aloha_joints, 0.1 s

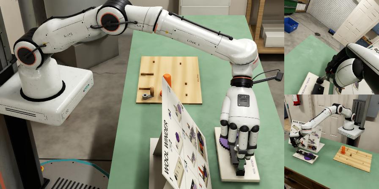R joints -3 57 50 -73 86 71, 836 -133 113, 2 -16 -99, 20 -97 16, 0, tips 21 55 176, 34 74 178, 9 76 178, -14 61 79, -31 59 72. Torso joints 542. Base. Camera 879 -1083 981, -29 76 -58, 94 34 -2
[-0.044, 0.989, 0.879, -1.282, 1.495, 1.243, 0.00, 0.021, 0.055, 0.176, 0.034, 0.074, 0.178, 0.009, 0.076, 0.178, -0.014, 0.061, 0.079, -0.031, 0.059, 0.072, 0.542, 0.000, 0.000, 0.000]

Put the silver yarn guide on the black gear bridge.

[-0.044, 0.990, 0.879, -1.282, 1.495, 1.243, 0.00, 0.021, 0.056, 0.176, 0.034, 0.073, 0.178, 0.009, 0.075, 0.178, -0.015, 0.061, 0.080, -0.030, 0.059, 0.072, 0.542, 0.000, 0.000, 0.000]
